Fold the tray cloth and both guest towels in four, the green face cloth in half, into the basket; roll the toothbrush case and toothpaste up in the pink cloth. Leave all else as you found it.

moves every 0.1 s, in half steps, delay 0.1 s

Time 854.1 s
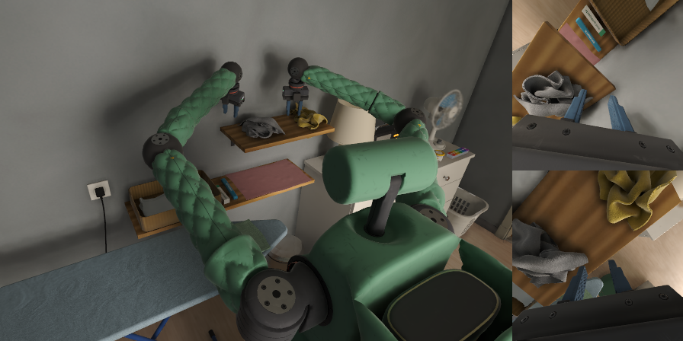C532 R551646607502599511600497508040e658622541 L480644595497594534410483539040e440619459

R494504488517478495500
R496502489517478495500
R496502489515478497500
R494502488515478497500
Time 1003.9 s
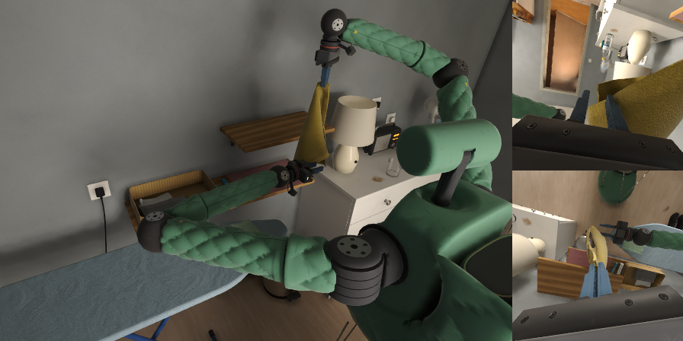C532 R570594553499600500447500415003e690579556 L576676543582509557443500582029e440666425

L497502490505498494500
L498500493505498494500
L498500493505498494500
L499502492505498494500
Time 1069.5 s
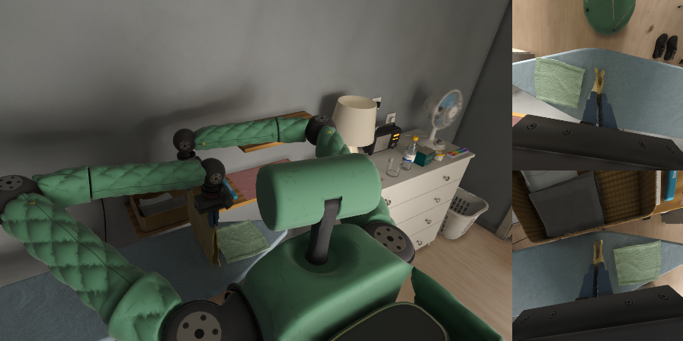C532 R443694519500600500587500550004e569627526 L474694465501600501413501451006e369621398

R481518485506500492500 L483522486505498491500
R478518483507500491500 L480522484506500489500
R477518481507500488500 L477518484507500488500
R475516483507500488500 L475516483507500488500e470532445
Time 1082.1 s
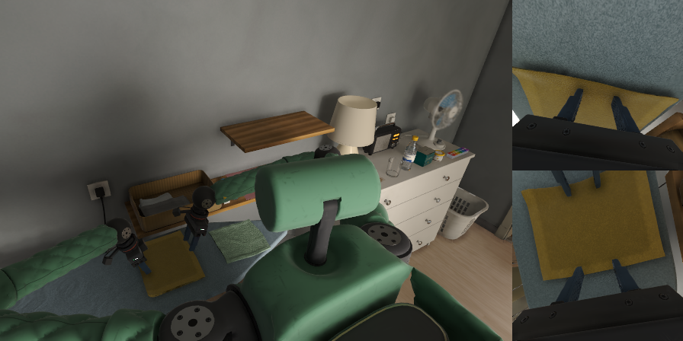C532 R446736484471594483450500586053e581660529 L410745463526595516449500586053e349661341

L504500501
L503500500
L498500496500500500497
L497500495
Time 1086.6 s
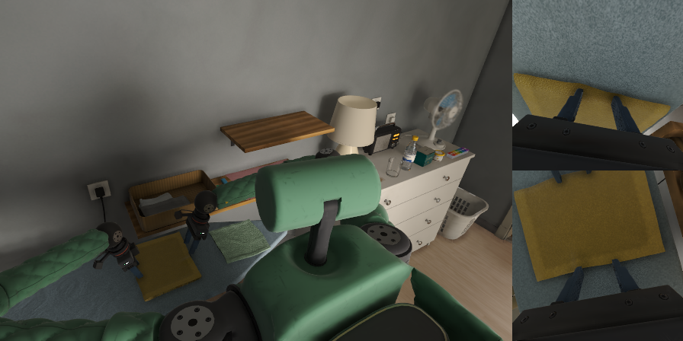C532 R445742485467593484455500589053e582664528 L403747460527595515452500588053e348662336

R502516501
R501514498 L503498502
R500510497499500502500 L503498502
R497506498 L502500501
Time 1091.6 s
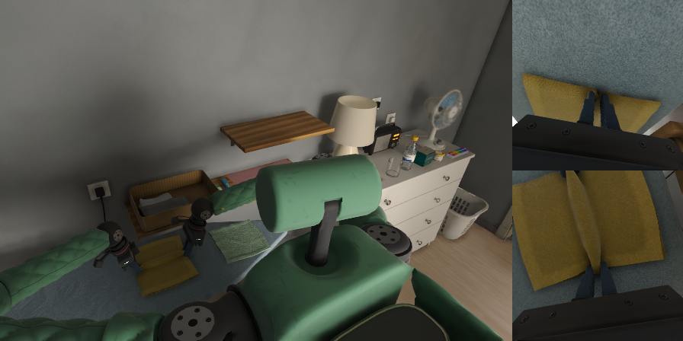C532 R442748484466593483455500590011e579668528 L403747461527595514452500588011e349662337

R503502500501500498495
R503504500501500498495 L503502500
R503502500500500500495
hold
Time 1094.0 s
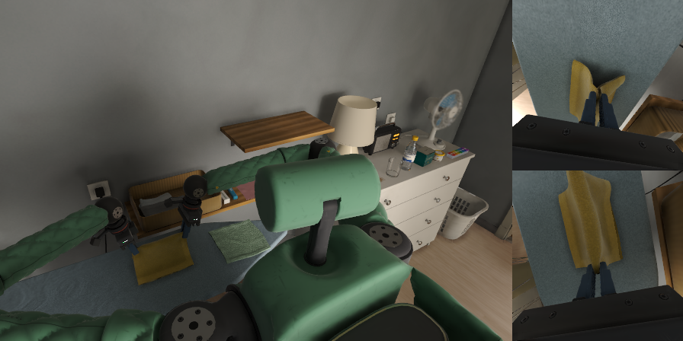C532 R442723484476596486450500586010e575651528 L404723462521597513450499586008e348653337

R503448515504500495500 L505446517
R503446518504500495500 L505446517499500504500e504478534
R503446518504500495500e485466496 L503446518498500506500
R503446518504500495500e485466496 L503444518
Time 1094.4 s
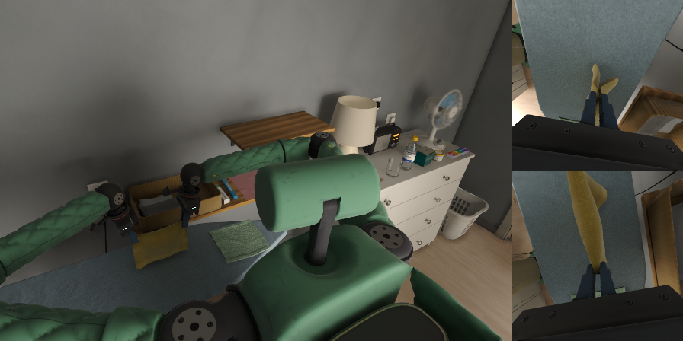C532 R442712488480597488450500586010e574644528 L404712465518598511450500586008e348648341

R503452515502500494500 L503452515498500503500
R502458514502500494500 L502458514498500503500
R503468510 L504468511
R502478507501500498500 L505478507500500503500
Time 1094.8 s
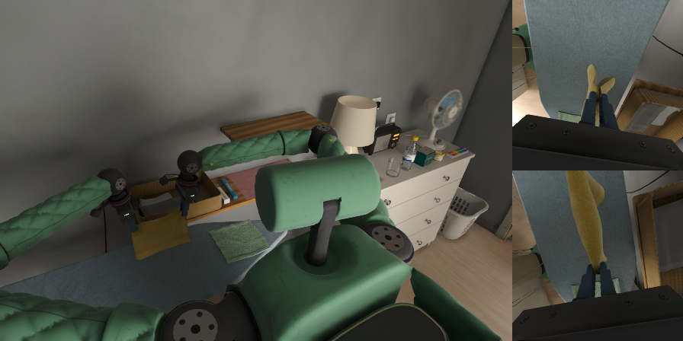C532 R442701492485598491450500586010e573636527 L404701469515598509450500586008e349643347

hold
L503494500
R504498498
hold
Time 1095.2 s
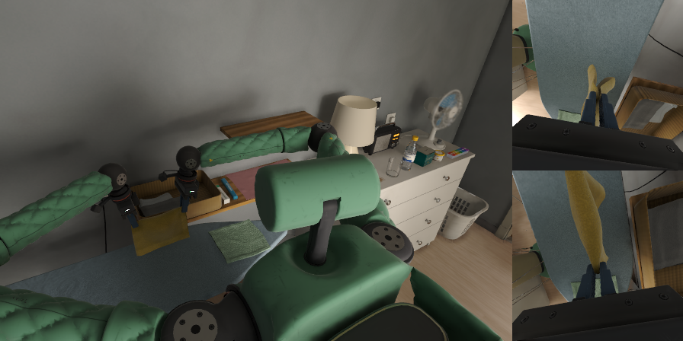C532 R442699492485599491450500586010e573635527 L404700470514599509450499586008e349643347

hold
hold
hold
hold
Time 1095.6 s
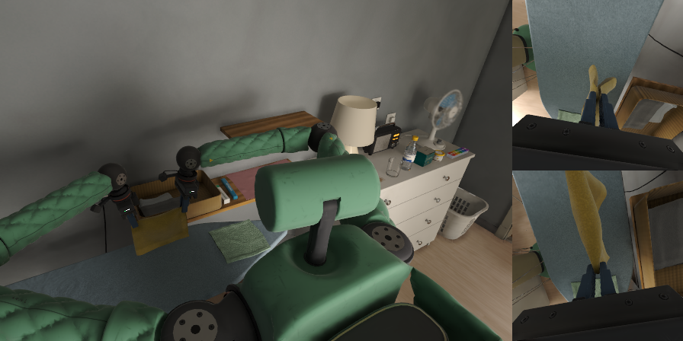C532 R442699492485599491450500586010e573635527 L404700470515599509450499586008e349643347

hold
hold
hold
hold
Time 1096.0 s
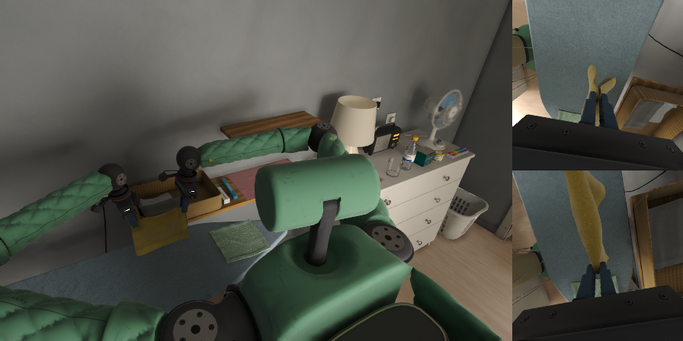C532 R442699492485599491450500586010e573635527 L404700470515599509450499586008e349643347

hold
hold
hold
hold
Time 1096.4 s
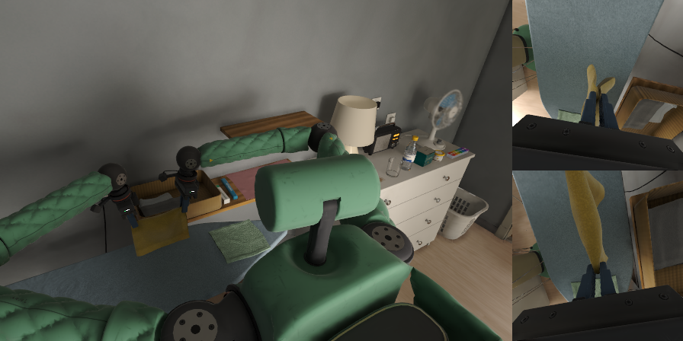C532 R442699492485599491450500586010e573635527 L404700470515599509450499586008e349643347

hold
hold
hold
hold
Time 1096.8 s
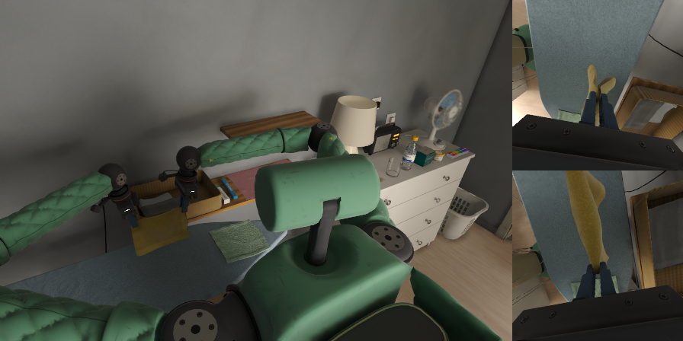C532 R442699492485599491450500586010e573635527 L404700470515599509450499586008e349643347

hold
hold
hold
R505492504 L503492502
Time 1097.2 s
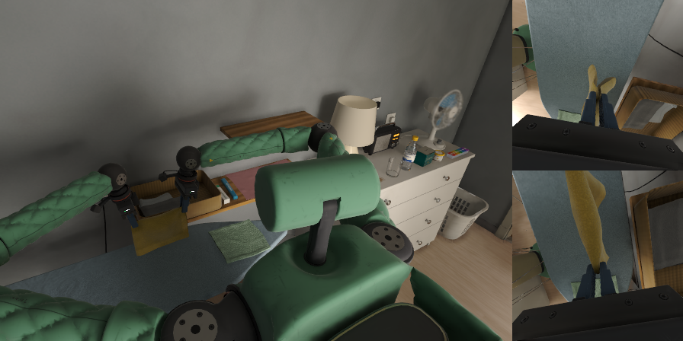C532 R442699492485599491450500586010e573635527 L404700470515599509450499586008e349643347

R503486510502500501500 L503486510
R503480518503500500500 L503478518502500501500
R504472524504500501500 L503472525
R505466529504500501500 L504466531502500504500
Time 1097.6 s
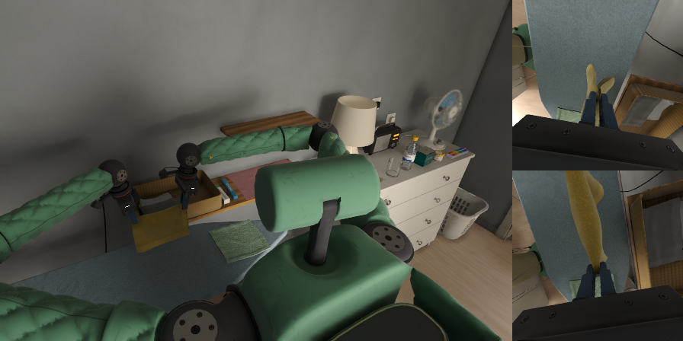C532 R442697495485599492450499586010e574634527 L404697473514599510450499586008e349642349

R504462534504500501500 L504462534
R504460537504500501500 L503460538505500504500
R504464537506500502500 L503464538505500504500
R502466542506500502500 L502466542505500504500e511486550
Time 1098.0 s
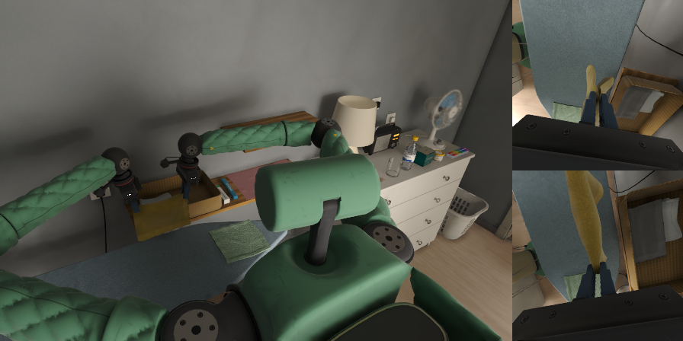C532 R442689504484599496450496586010e576630527 L404689482512599512450496586008e351638357

R500470548506500502500 L500472548505500504500e511488550
R498476554506500505500 L498476554506500505500e513492554
R497484559506500505500 L497482559508500503500e515498558
R499486563508500503500 L496484563509500505500e515500555
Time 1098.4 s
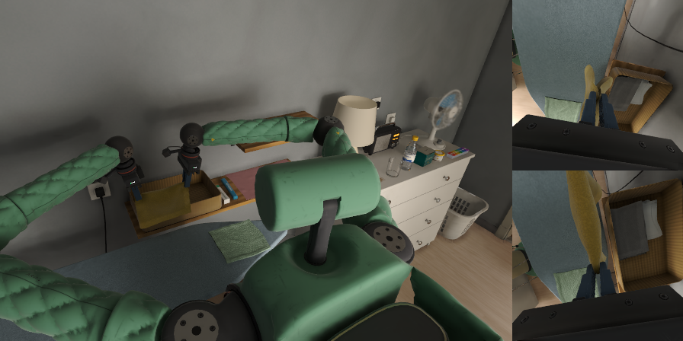C532 R441684516482598500450491586010e578628527 L403684493509598515450491586008e353635366

R497486564508500503500 L496486563509500505500e516500556
R494488562509500505500 L494488562508500506500
R491490562509500505500 L493490563508500506500
R490494561508502506500 L490494561509500505500
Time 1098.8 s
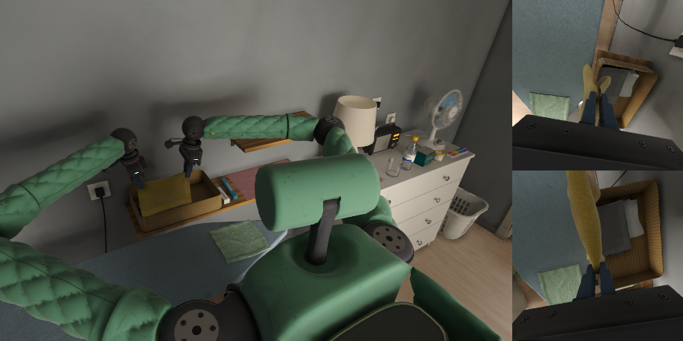C532 R440682530479598505450485585010e578628527 L401682508506598520450485586008e356634376

R487498558508500506500e480508499 L487498558509500505500
R485500557509500505500 L484500556511500506500
R482498558511500506500 L482500558511500506500e518508548
R481502556511500506500 L481500556511498506500e520504549
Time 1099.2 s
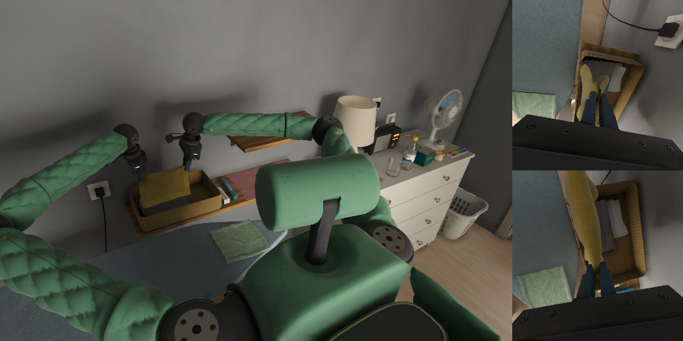C532 R436682542476597510451479584010e577628527 L397683519503596526451479585008e358635382

R482502555511500506500 L484502556509500507500
R482504555509500505500 L482504555509500507500
R483506553508500506500 L484506552511500506500
R485510544508500506500 L484510543509500505500
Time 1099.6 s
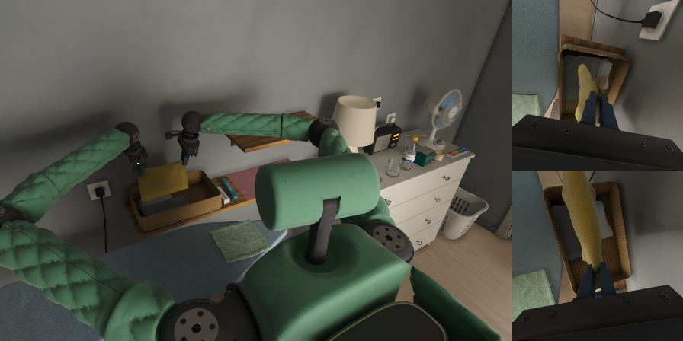C532 R432684554473595517451472583010e573630527 L393684532499595532452472583008e361635389

R485514534509500505500 L487514536508500503500
R486518530508500503500 L486516530506500505500e517516537
R487520526505500504500 L486520527506500505500e517514534
R488520524505502504500 L487520526508500503500e515522535
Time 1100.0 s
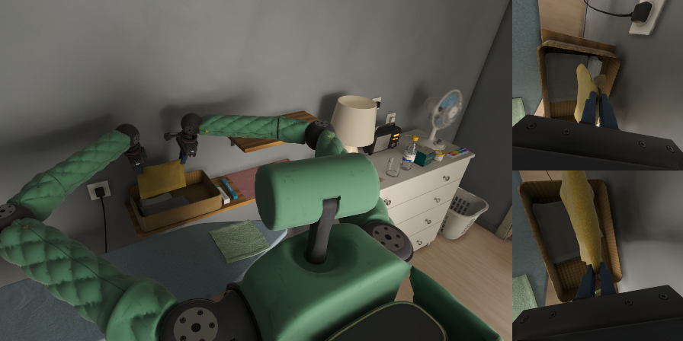C532 R428688562470593521452466581010e571632527 L389688539497593536453467582008e363638394

R488522524505500504500 L488522524508500503500
R487520526506500502500 L488520524
R488522524506500502500 L488522524505500504500
R488518521505500504500 L488520521506500505500
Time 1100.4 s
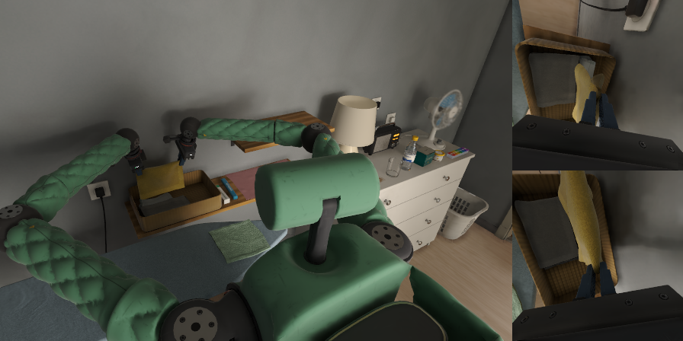C532 R425693568468592525453462580010e568636527 L386694545495592540453463580008e365641397

R492516517505500504500 L492516517
R496508512 L496508512504498501500
R498504509503500502500 L499504507
L500500503502500501500
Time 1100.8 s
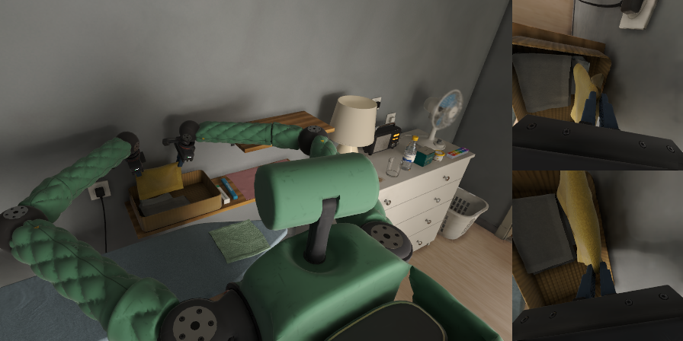C532 R422697572467590527454459579010e565638527 L384698549494590542453460579008e366643399

hold
hold
hold
hold
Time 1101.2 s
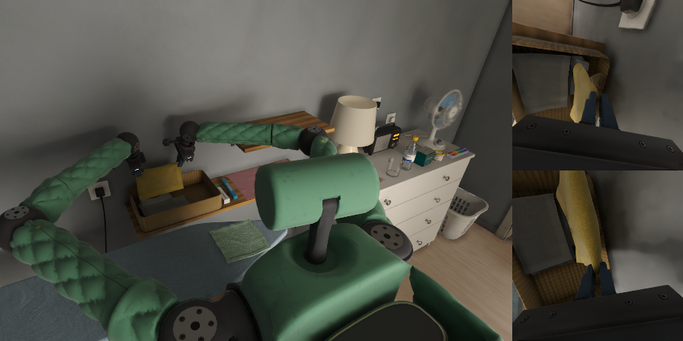C532 R422697572466590527454459578010e565639527 L384698549494590542454460579008e366644400

hold
hold
hold
hold
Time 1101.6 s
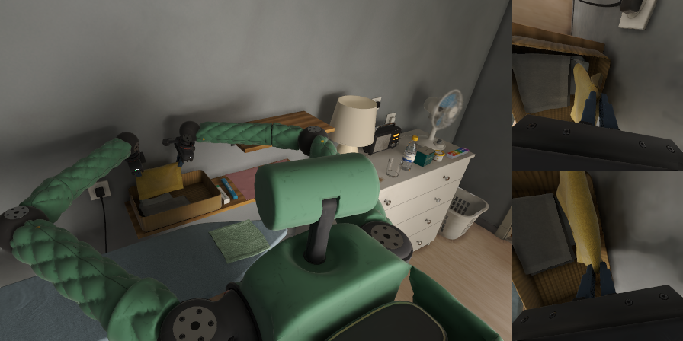C532 R422697572466590527454459579010e565639527 L383698549494590542454460579008e366644400

hold
hold
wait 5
R503500500 L501500498502500501500
R503504500 L501504498
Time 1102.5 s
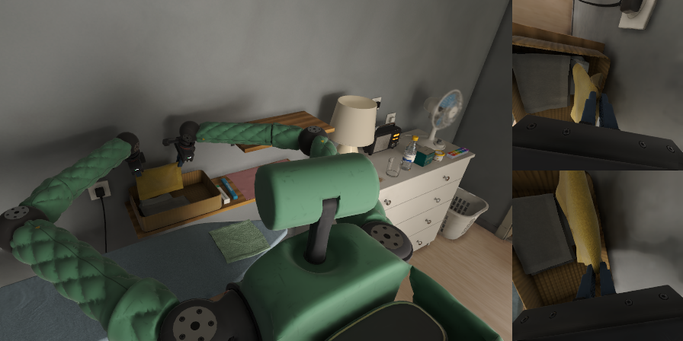C532 R422697572466590527454459579010e565639527 L383698549494590543454460579008e366644399

R501510498 L501508498502500501500
R501516498502500501500 L503512500503500502500
R500520500 L502518501
R501522498502500501500 L501520498503500502500
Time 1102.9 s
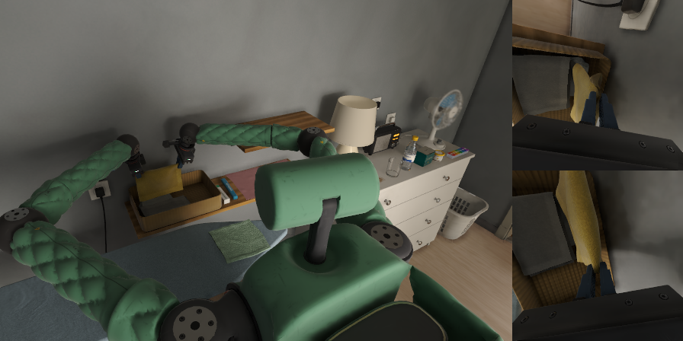C532 R422700572466590528454458578010e565640527 L383700549493590543454458578008e366645399

R504518495 L504518495e509514517
R506516492502502501500e487516497 L506516492
R510510487e488510498 L511508486
R512502482500500500500e490514500 L513504480
